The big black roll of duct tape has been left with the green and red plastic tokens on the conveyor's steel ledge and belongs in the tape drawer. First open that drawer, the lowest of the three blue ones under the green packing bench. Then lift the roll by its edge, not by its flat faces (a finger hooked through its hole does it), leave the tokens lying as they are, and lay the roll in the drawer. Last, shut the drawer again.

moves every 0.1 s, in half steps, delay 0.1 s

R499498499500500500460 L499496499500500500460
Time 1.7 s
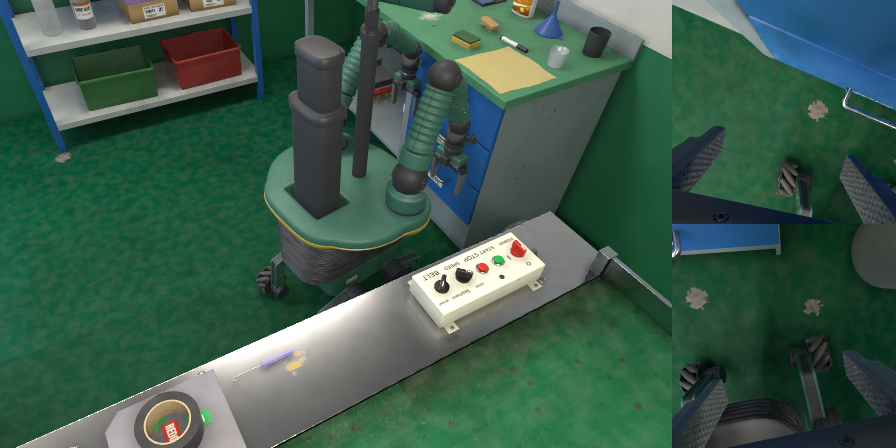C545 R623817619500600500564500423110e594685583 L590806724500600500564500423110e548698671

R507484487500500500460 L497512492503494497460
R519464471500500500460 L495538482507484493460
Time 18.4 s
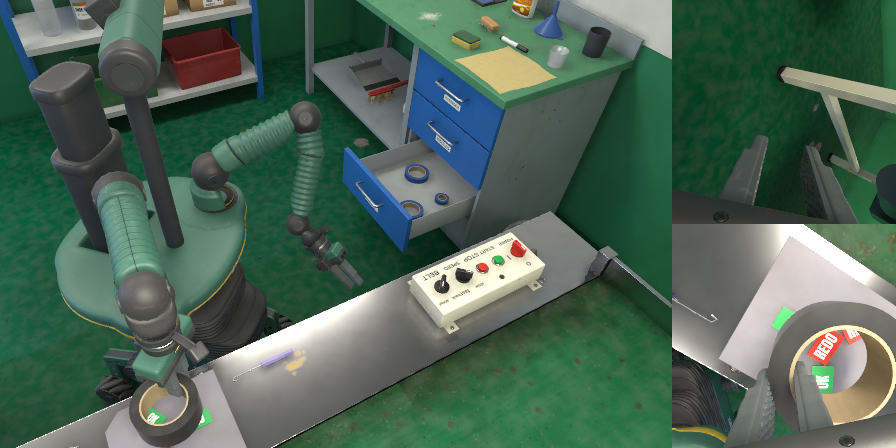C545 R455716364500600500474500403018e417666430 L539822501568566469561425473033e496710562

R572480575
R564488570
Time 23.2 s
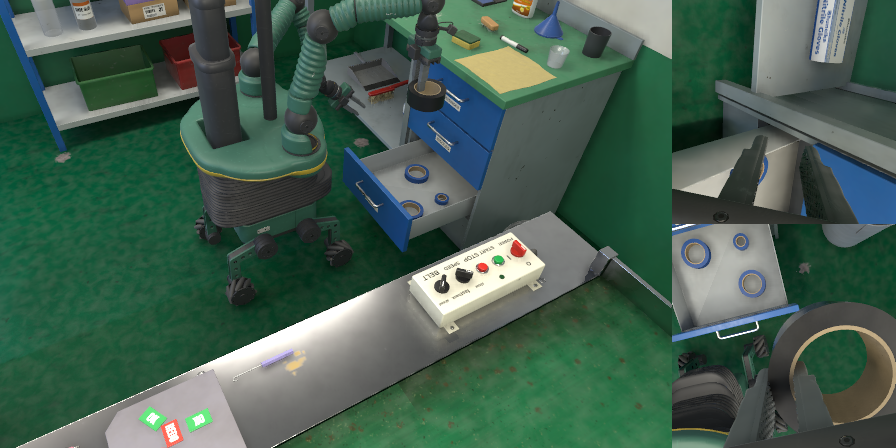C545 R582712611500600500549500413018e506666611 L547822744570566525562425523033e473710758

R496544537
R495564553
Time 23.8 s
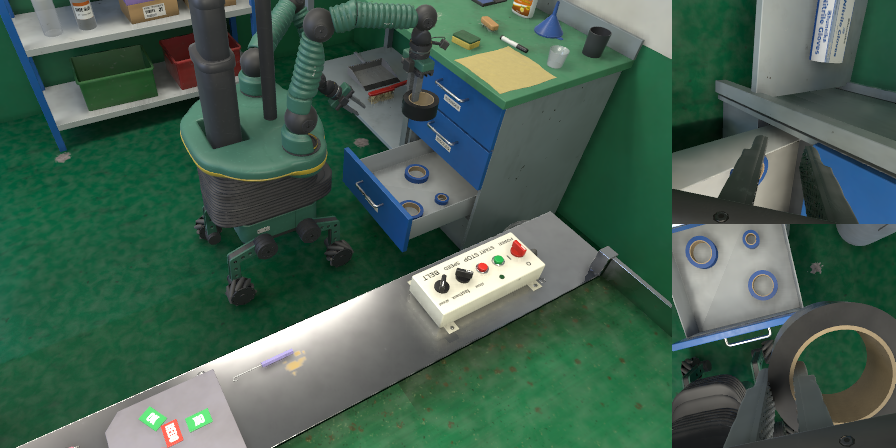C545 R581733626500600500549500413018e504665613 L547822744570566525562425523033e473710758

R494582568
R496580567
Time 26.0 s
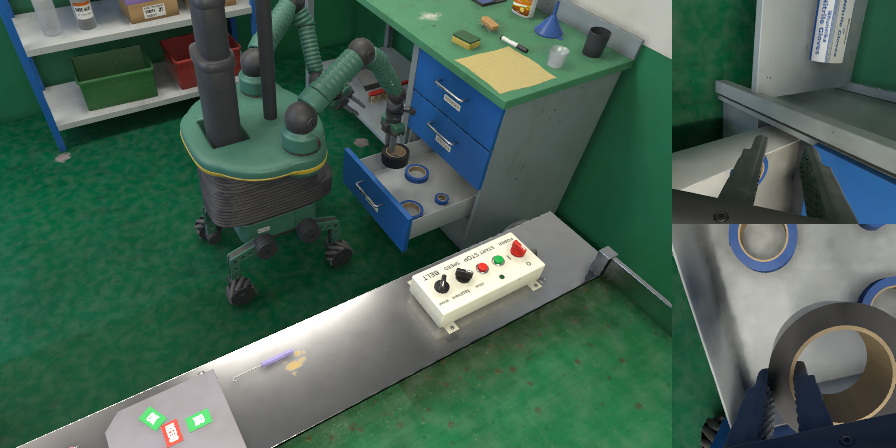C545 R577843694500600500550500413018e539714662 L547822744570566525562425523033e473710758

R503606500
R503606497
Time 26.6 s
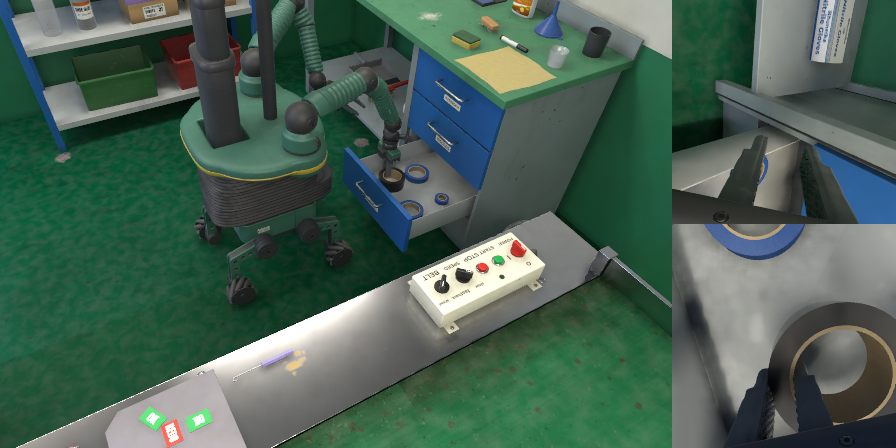C545 R577876695500600500550500413018e543743665 L547822744570566525562425523033e473710758

R504538498
R503526500
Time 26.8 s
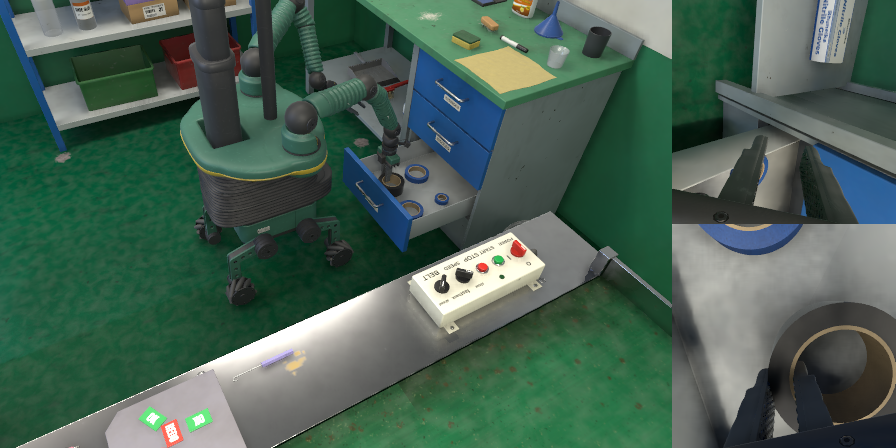C545 R577880695500600500550500413018e543748665 L547822744570566525562425523033e473710758

R499522499
R499512499
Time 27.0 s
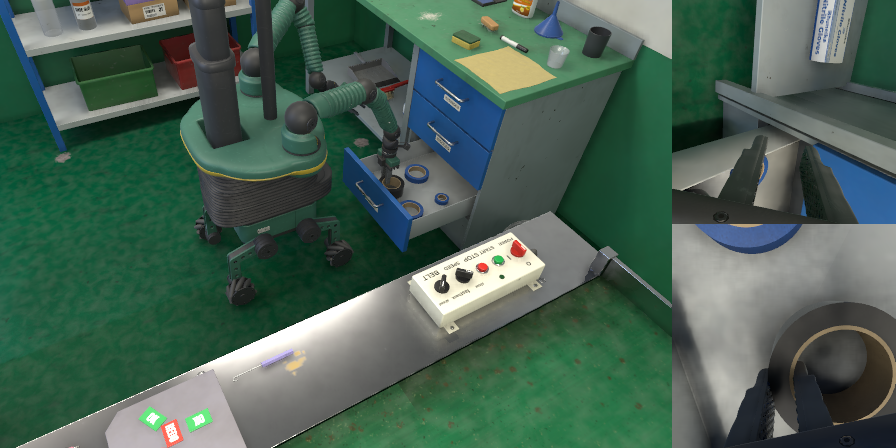C545 R577883695500600500550500413018e543751665 L547822744570566525562425523033e473710758

hold
R500500497500500500500
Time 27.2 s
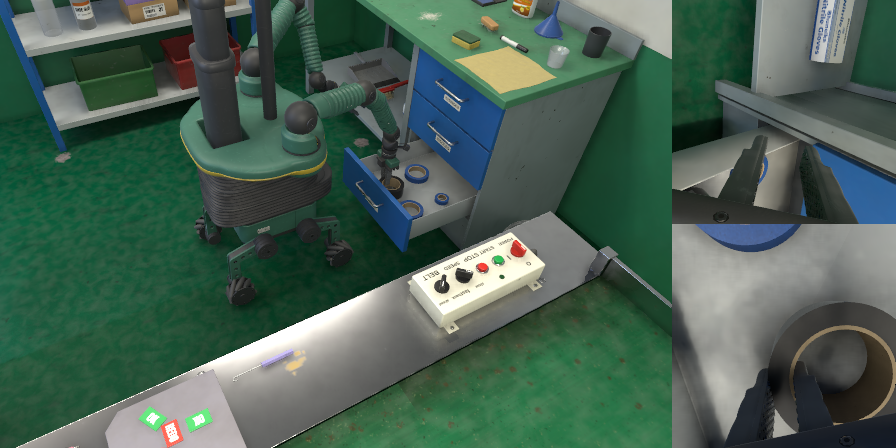C545 R577883695500600500550500413018e543751665 L547822744570566525562425523033e473710758

hold
R500496500
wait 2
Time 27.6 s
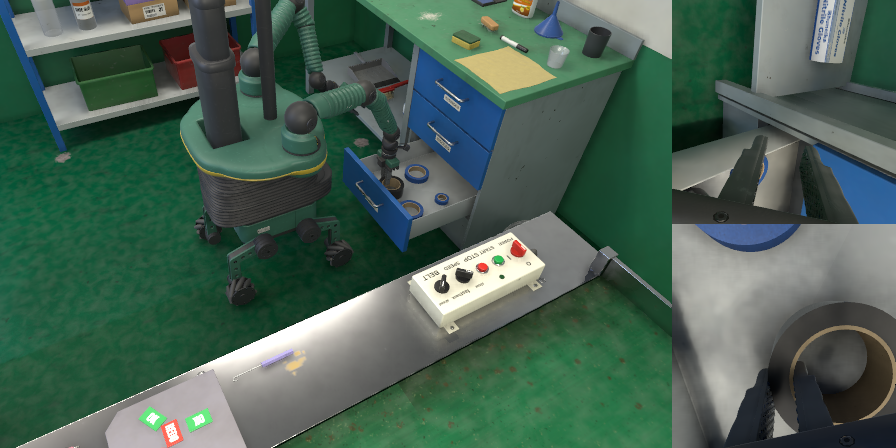C545 R577883695500600500550500413018e543751665 L547822744570566525562425523033e473710758

hold
R500498497500500500528
hold
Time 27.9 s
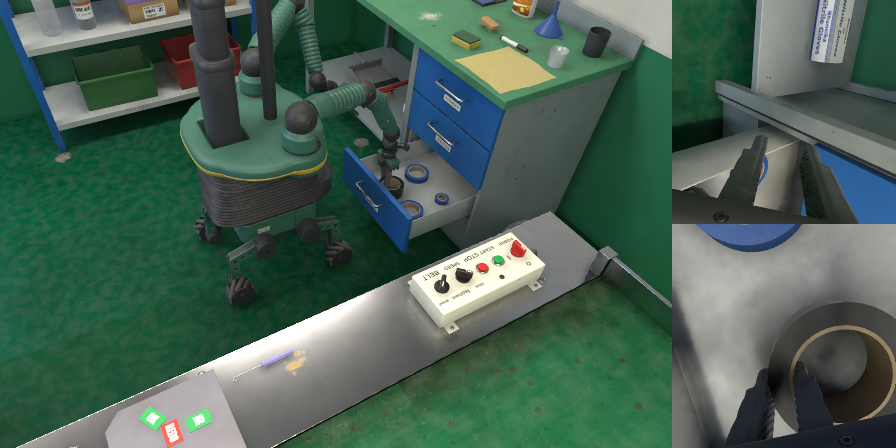C545 R577883695500600500550500413021e543751665 L547822744570566525562425523033e473710758

hold
hold
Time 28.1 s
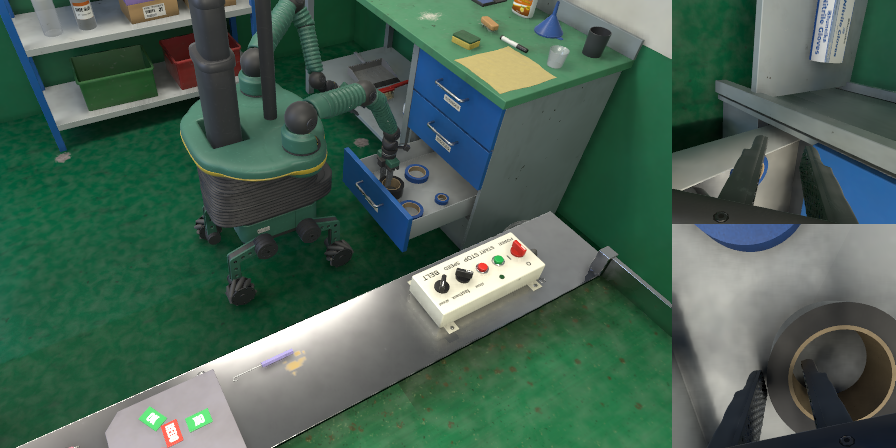C545 R577884695500600500550500413047e543752665 L547822744570566525562425523033e473710758

R500494500
R500478500
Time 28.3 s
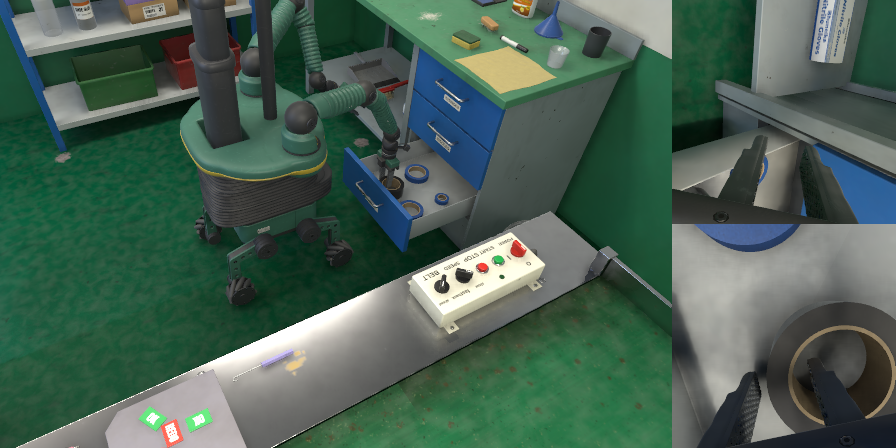C545 R577883695500600500550500413046e543751665 L547822744570566525562425523033e473710758

R500454500
R499426499
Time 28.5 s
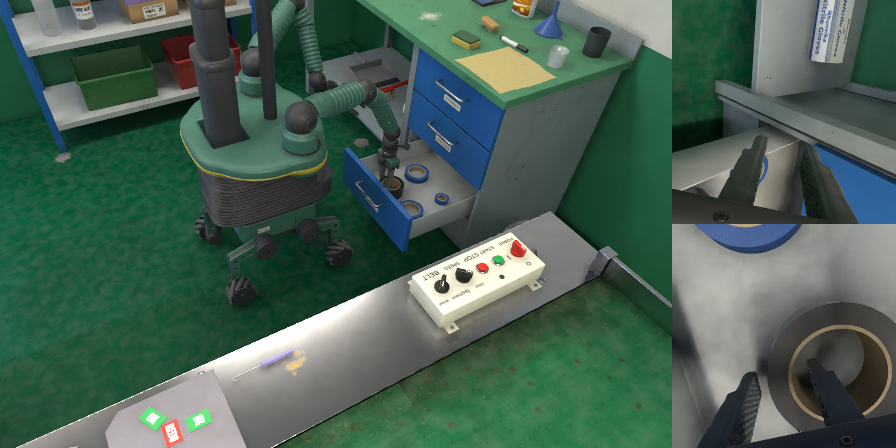C545 R577879695500600500550500413046e543747665 L547822744570566525562425523033e473710758

R498408496
R494396489
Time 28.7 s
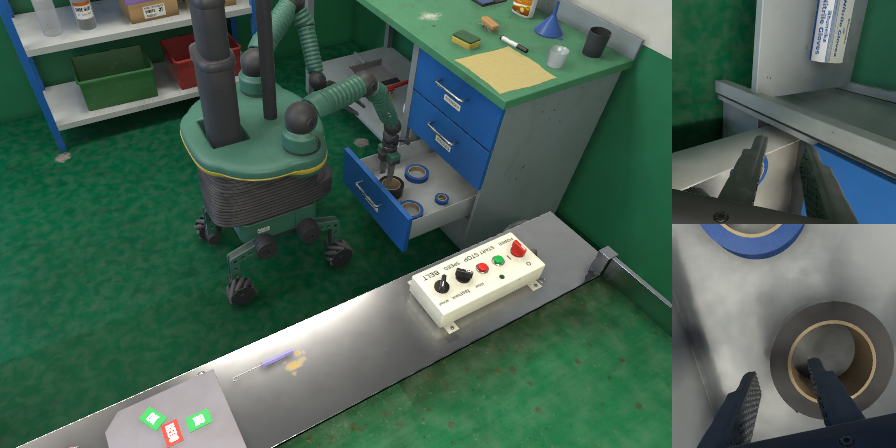C545 R577870695500600500550500413046e543737665 L547822744570566525562425523033e473710758

R489390485
R483390477
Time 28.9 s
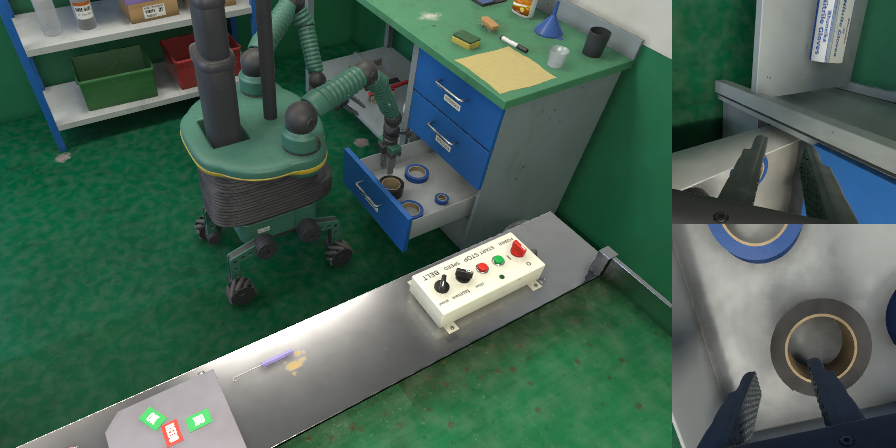C545 R576859693501600501550500413046e542726664 L547822744570566525562425523033e473710758

R478396468
R464412453500500500500
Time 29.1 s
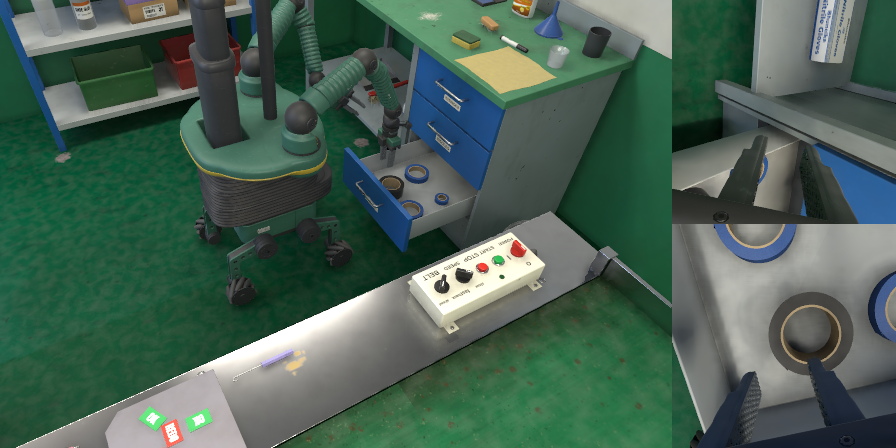C545 R575850691501600501550500413046e541720663 L547822744570566525562425523033e473710758

R449432437500500497500
R436458425501500496500
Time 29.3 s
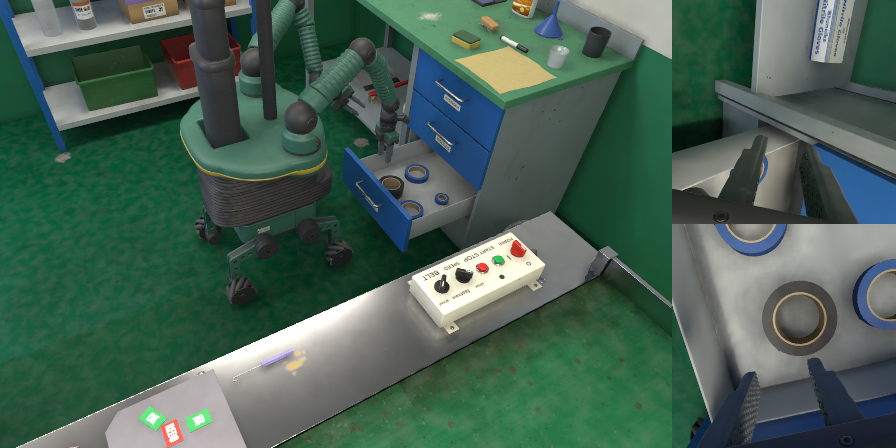C545 R569840684502600501550500413046e537705658 L547822744570566525562425523033e473710758

R430482419503500494500
R427496417503500494500
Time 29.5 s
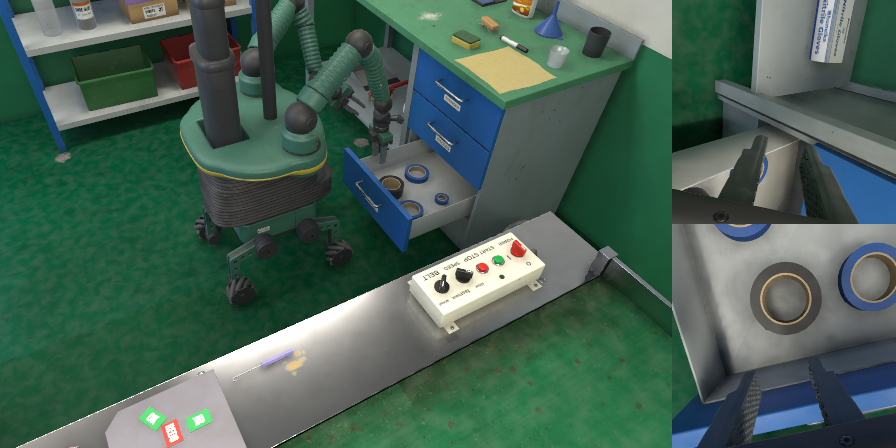C545 R562838676504600503550500413046e534698655 L547822744570566525562425523033e473710758

R427502417503500494500
R435520426504500493500
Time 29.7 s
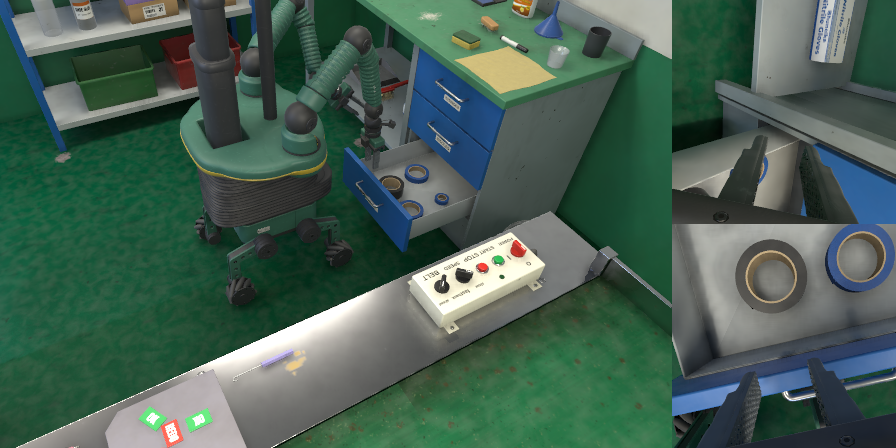C545 R556839669506600503550500413046e534696654 L547822744570566525562425523033e473710758

R447540437505500491500
R469554460505500491500
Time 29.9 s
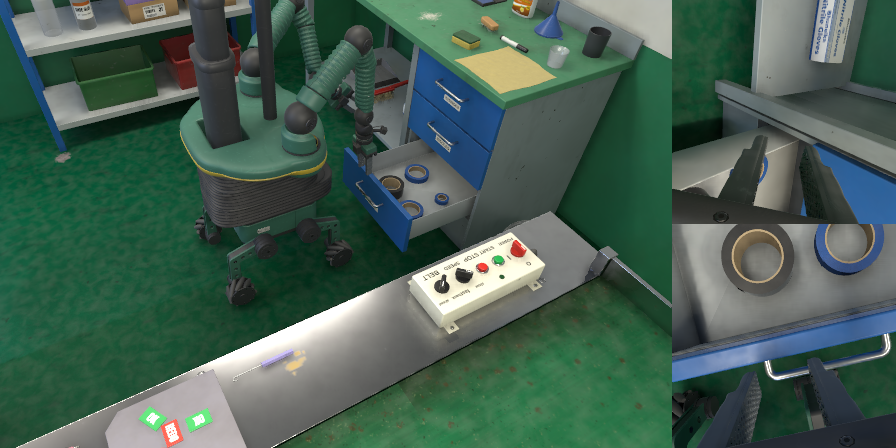C545 R548843660510599506550500413046e536697652 L547822744570566525562425523033e473710758

R494560486505500491500
R516548506505500491500
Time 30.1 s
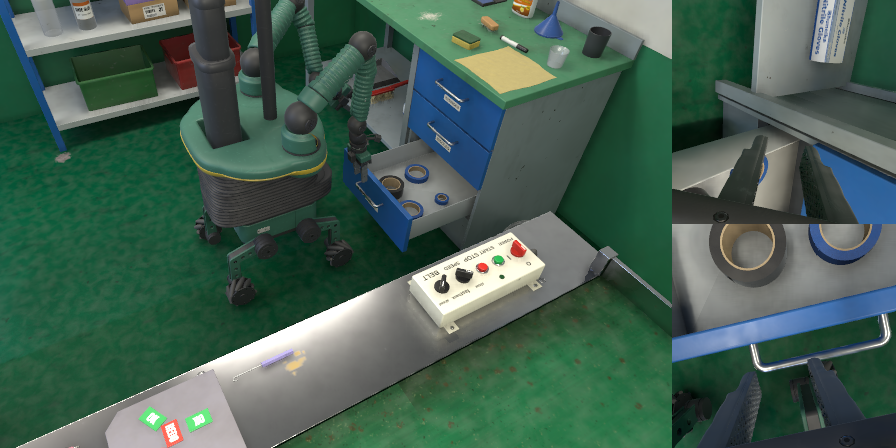C545 R547850658514599508550500414046e540704654 L547822744570566525562425523033e473710758

R530530517504500493500
R542512522504500493500
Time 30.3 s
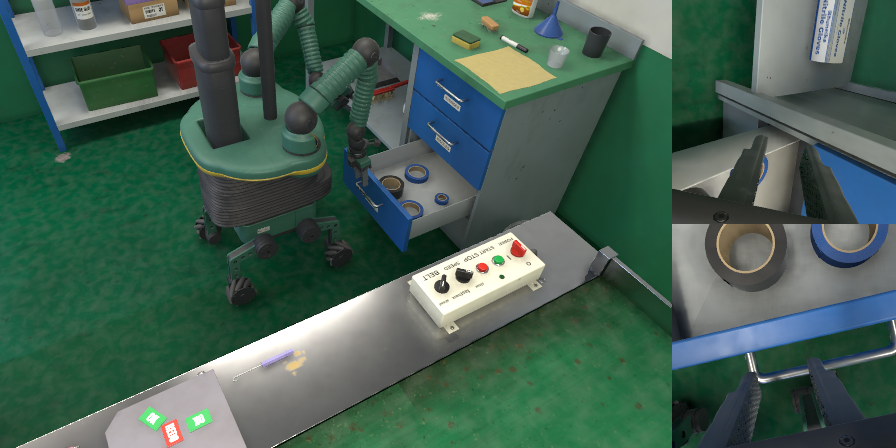C545 R550853660516598509550500413046e542708656 L547822744570566525562425523033e473710758

R548502528505500491500
R564500537508500488500
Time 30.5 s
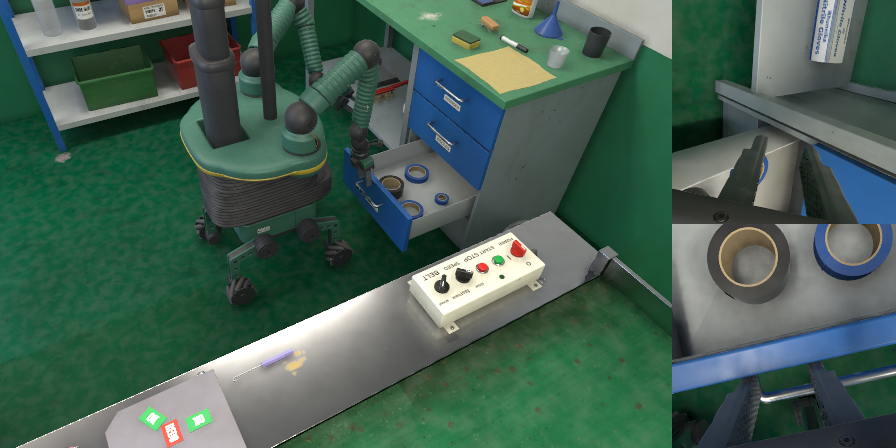C545 R553854662517598509550499414046e542709656 L546822744570566525562425523033e473710758

R598500556513500480500
R614500565515500475500
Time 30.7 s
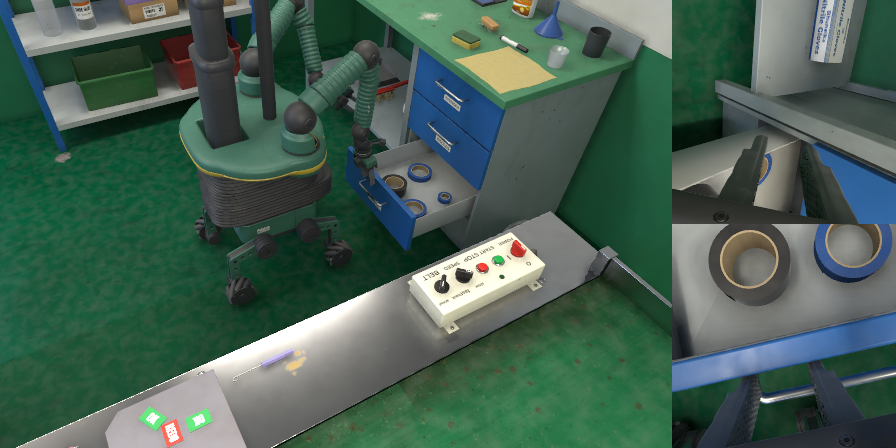C545 R558854665521597512550500414046e542710656 L546822744571566525562425523033e473710758

R617500567515500475500
R622500569516500474500
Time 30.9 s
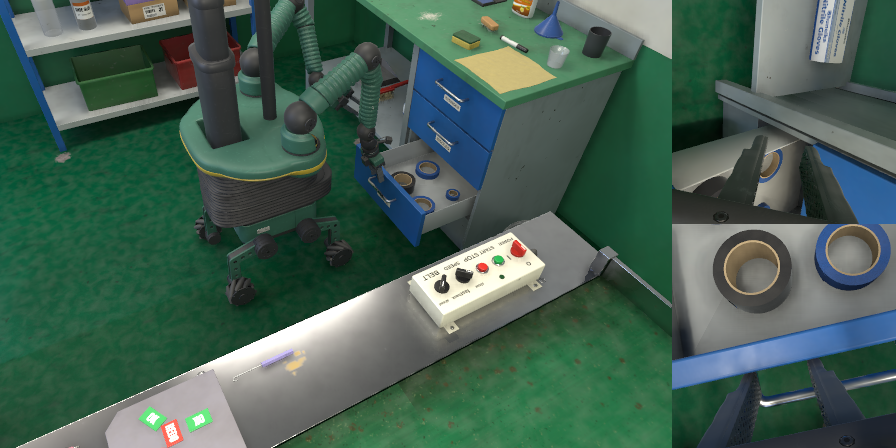C545 R571855672529594516550499414046e544713657 L546822744570566525562425523033e473710758

R620500567516500474500
R620498567516500474500
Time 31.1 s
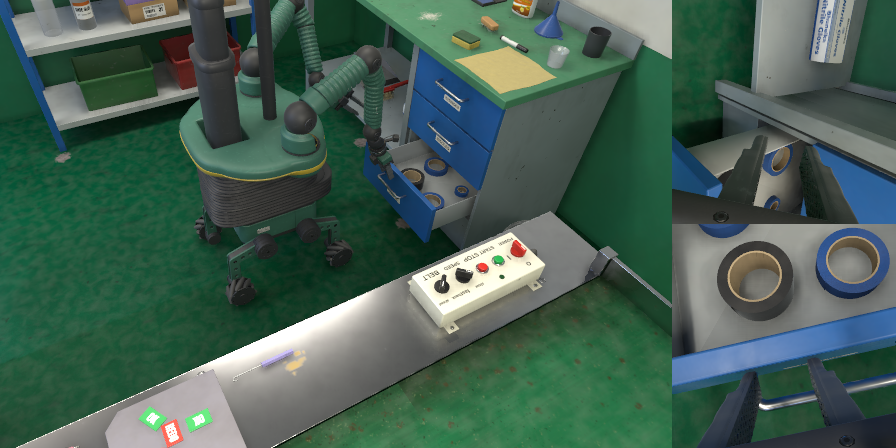C545 R582855679536591521550499414046e545717657 L546822744570566525562425523033e473710758

R619496566515500475500
R619496566515500475500
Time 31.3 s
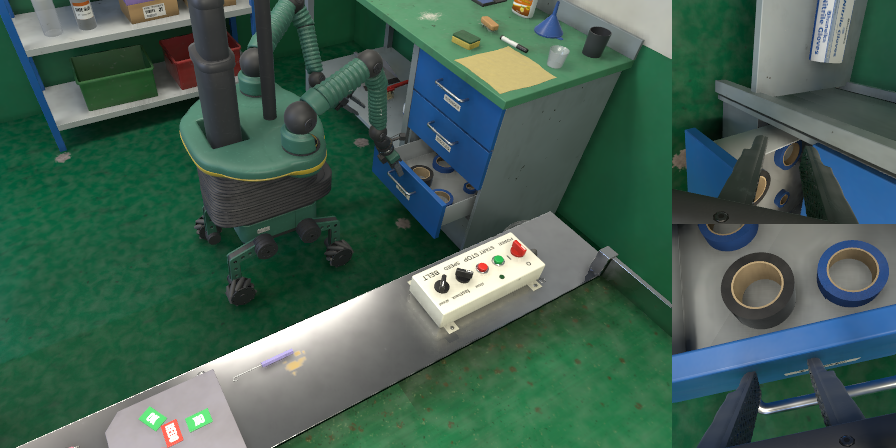C545 R593856685543587524550499414046e546721658 L546822744570566525562425523033e473710758

R616494566515500475500
R611492562516500477500
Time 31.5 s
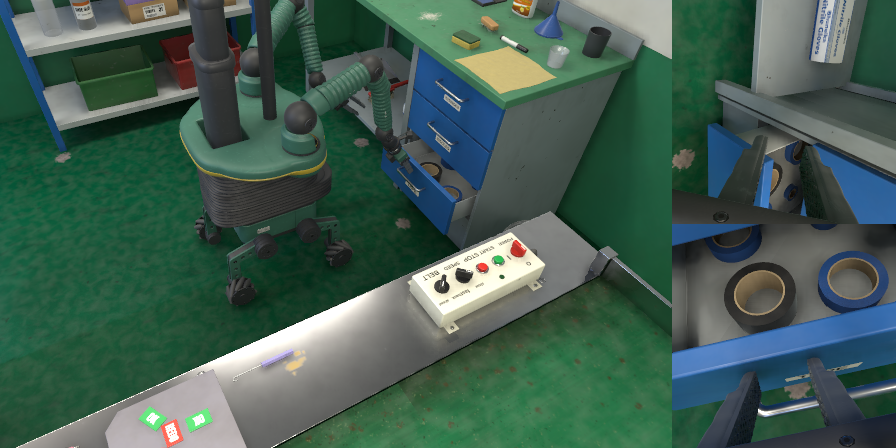C545 R603856691549583528550499414046e547726659 L546822744570566525562425523033e473710758

R603492557515500478500
R587490547513502480500
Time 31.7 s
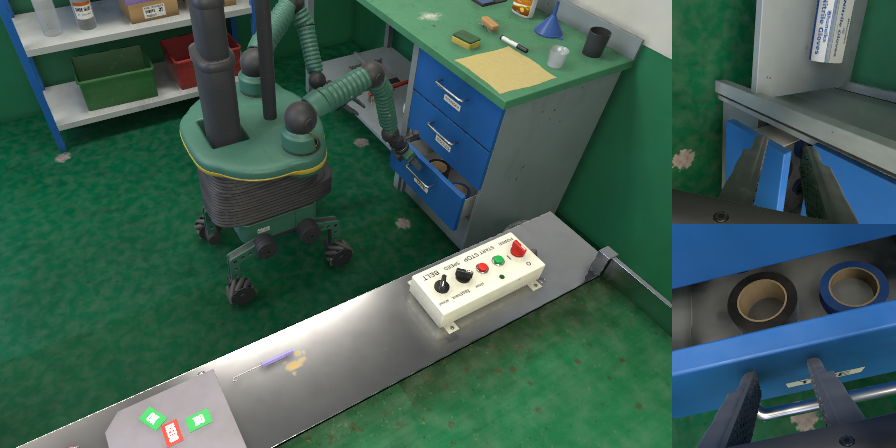C545 R613856697554578531550500414046e549732658 L546822744570566525562425523033e473710758

R571490538511500483500
R554490530508500486500
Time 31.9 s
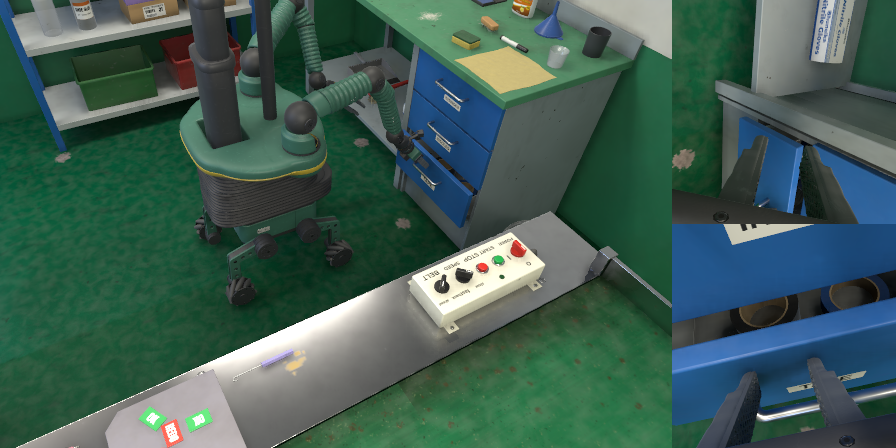C545 R618856699557575533550500414046e549734659 L546822744570566525562425523033e473710758

R543488524
R535488518504500493500
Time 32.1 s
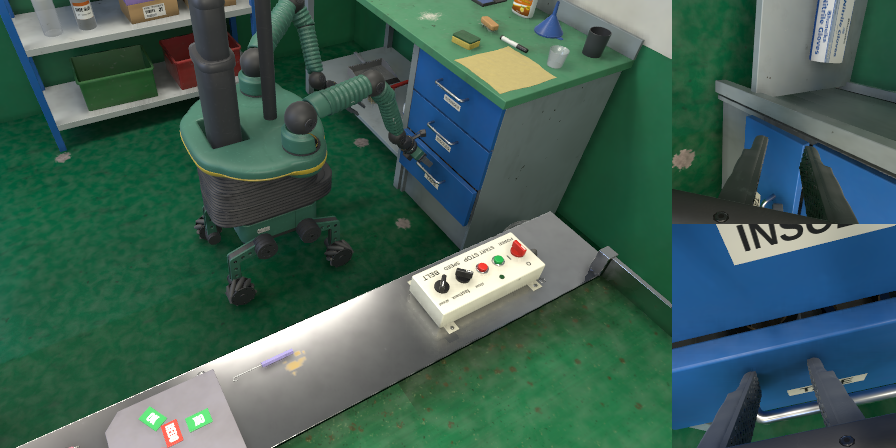C545 R622856702559573534550500414046e549738659 L547822744570566525562425523033e473710758

R533488517
R530488514
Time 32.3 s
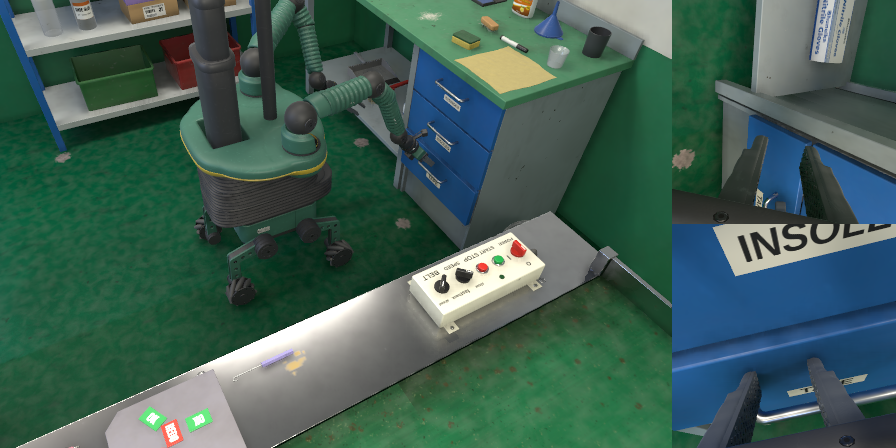C545 R624857703560572535550500414046e549740659 L547822744570566525562425523033e473710758

R527488514
R525488512
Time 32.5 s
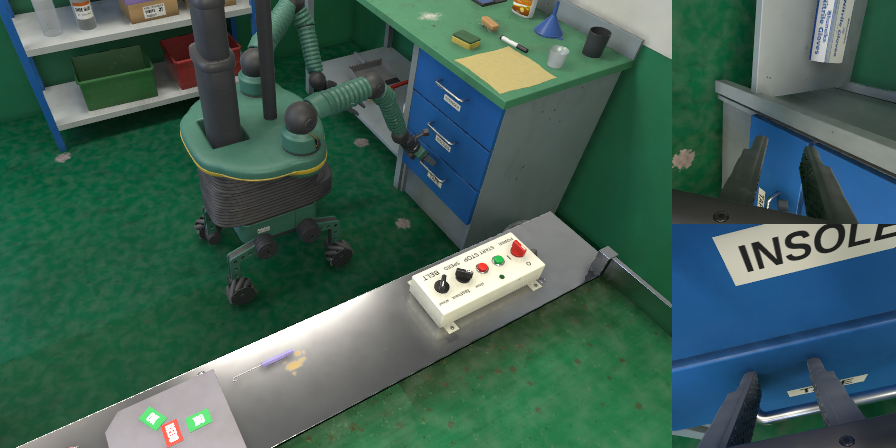C545 R625857704560572535550500414046e549740659 L547822744570566525562425523033e473710758

R525488512
hold
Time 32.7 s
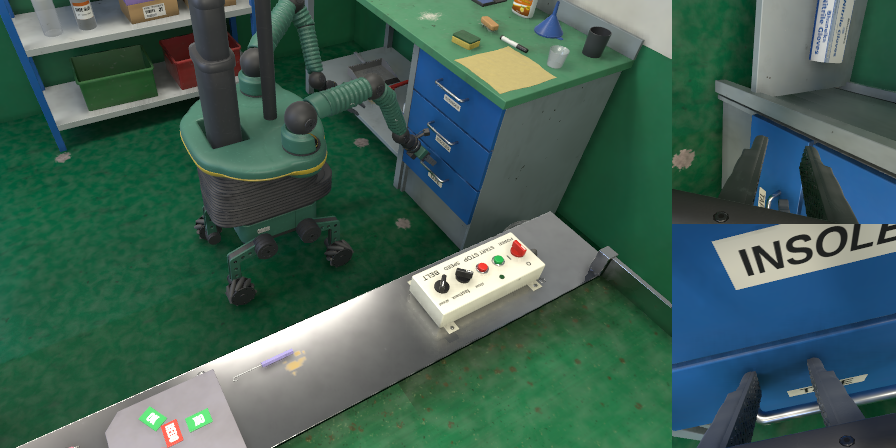C545 R625857704559573535550500414046e550741659 L546822744570566525562425523033e473710758

hold
R501476499
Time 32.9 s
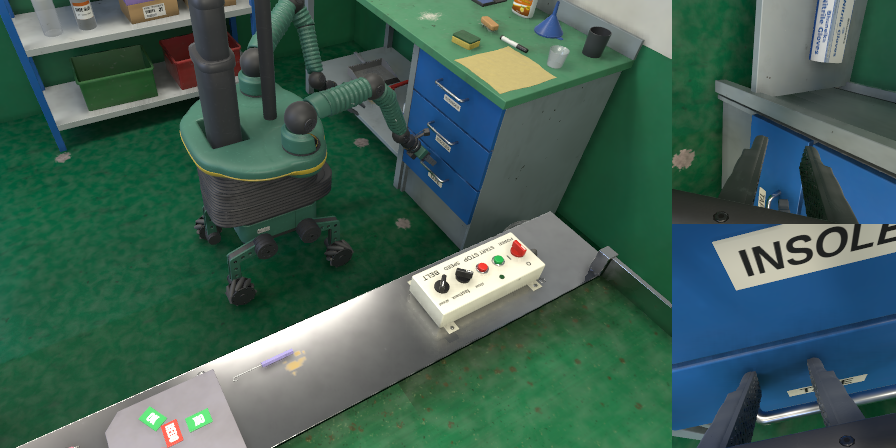C545 R625857704559573534550500414046e550741658 L546822744570566525562425523033e473710758

R477462484
R448454468
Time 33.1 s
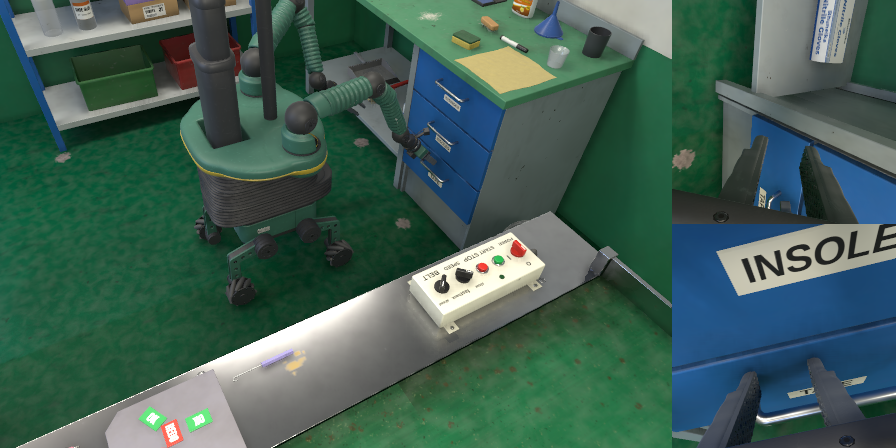C545 R624853703561571535550500414046e549736659 L547822744570566525562425523033e473710758

R429454459
R425454458
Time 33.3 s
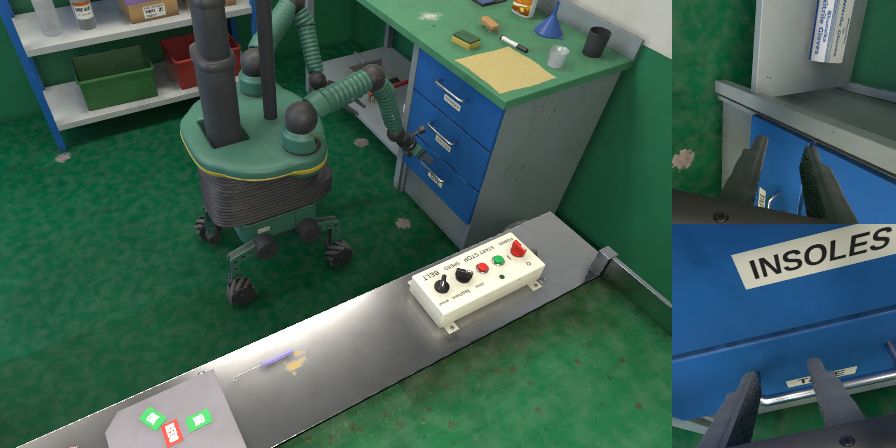C545 R619850700561571535550500414046e549732659 L547822744570566525562425523033e473710758

R426458459
R438464464
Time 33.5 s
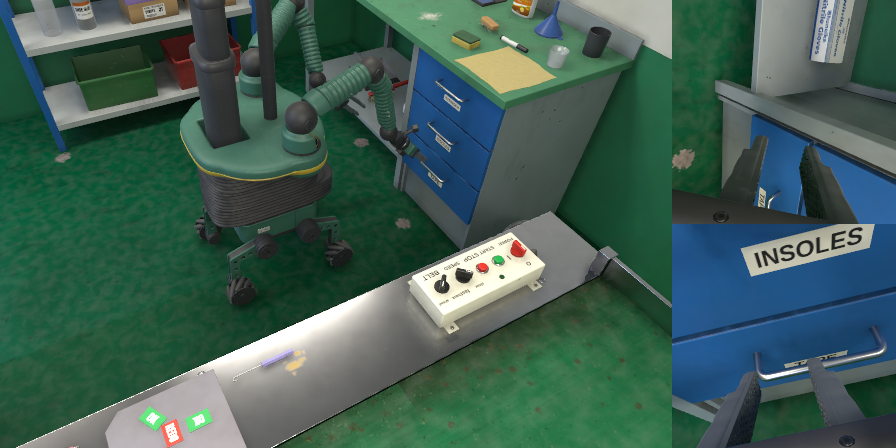C545 R609844694561571536550500414046e546721658 L547822744570566525562425523033e473710758

R452470472
R472482483
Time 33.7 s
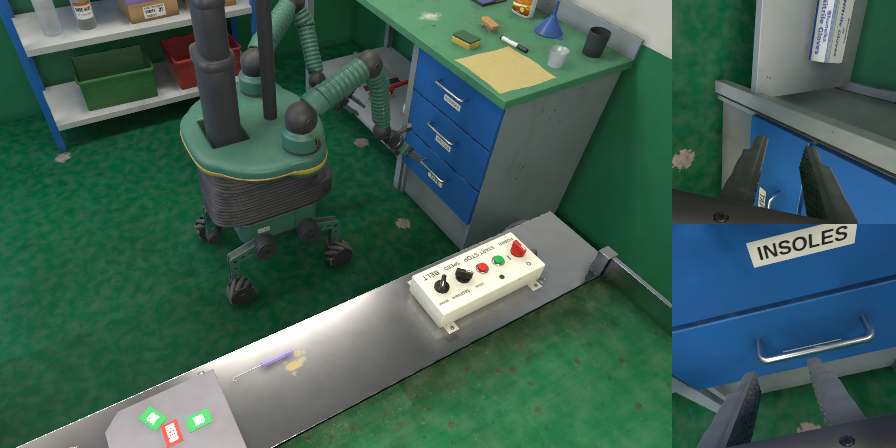C545 R604841691561571536550500414046e545717658 L547822744570566525562425523033e473710758

R490492493
hold
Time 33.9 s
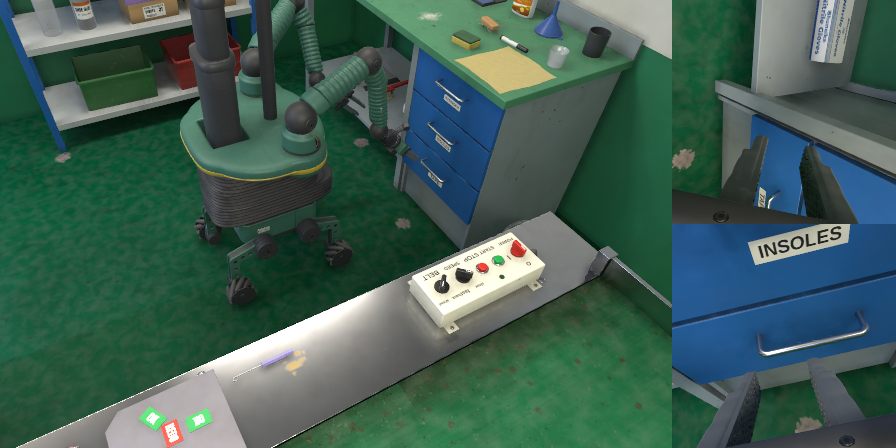C545 R603840690561571535550500414046e544716658 L547822744570566525562425523033e473710758

hold
hold
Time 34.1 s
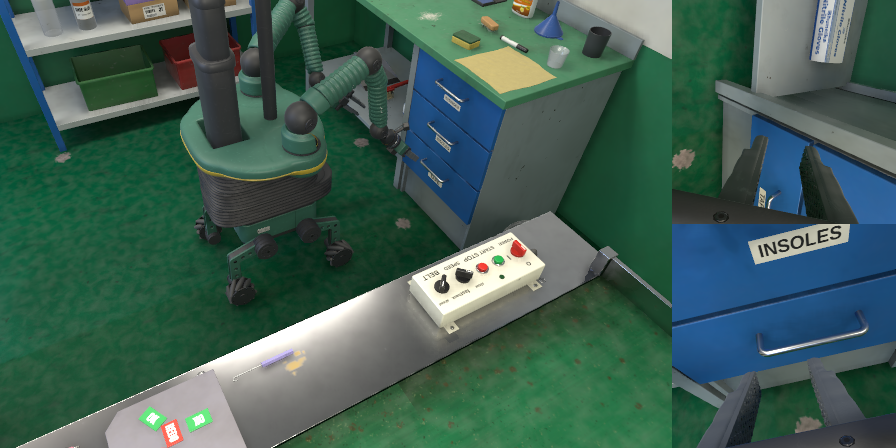C545 R603840690561571535550500414046e544716658 L547822744570566525562425523033e473710758

hold
R501498499
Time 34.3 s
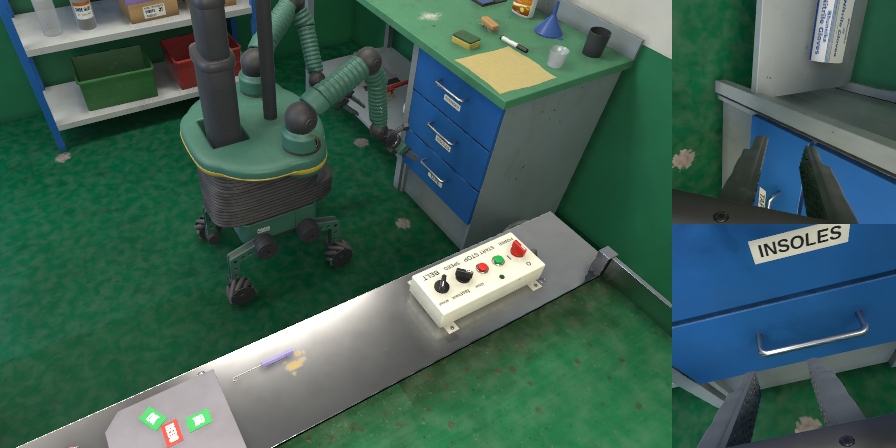C545 R603840690561571535550500414046e544716658 L547822744570566525562425523033e473710758

hold
hold
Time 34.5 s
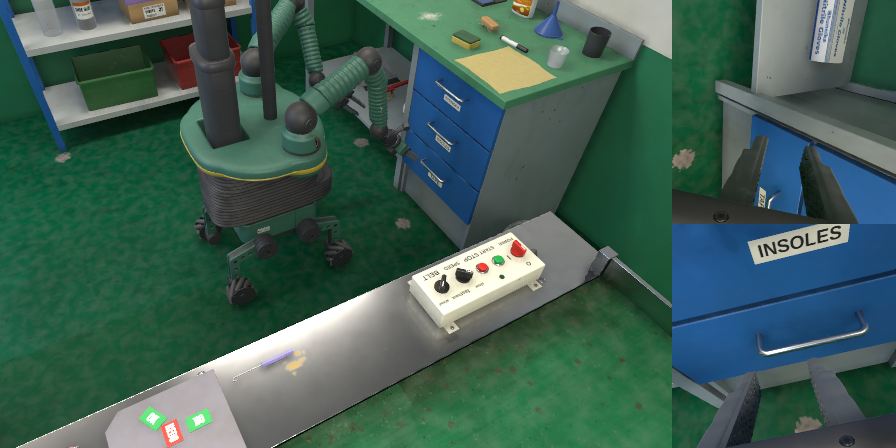C545 R603841690561571535550500414046e544716658 L547822744570566525562425523033e473710758

hold
hold
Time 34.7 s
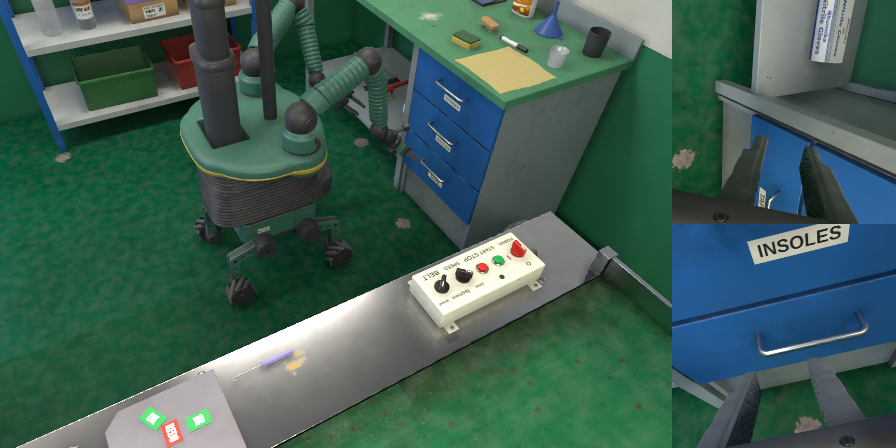C545 R603841690561571535550500414046e544716658 L547822744570566525562425523033e473710758

done
